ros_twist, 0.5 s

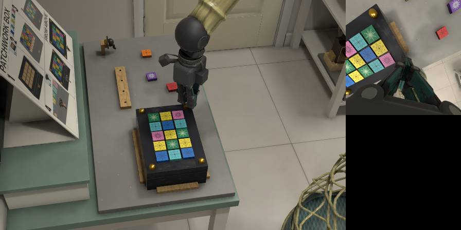R 686 42 924, 0 0 -100, -44 -90 0, 0. Camera 612 1012 1916, 8 -67 -74, -99 -15 3

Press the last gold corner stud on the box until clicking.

twist: {linear: {x: 0.000, y: 0.000, z: -0.018}, angular: {x: 0.00, y: 0.00, z: 0.00}}
gripper: {position: 0.000}
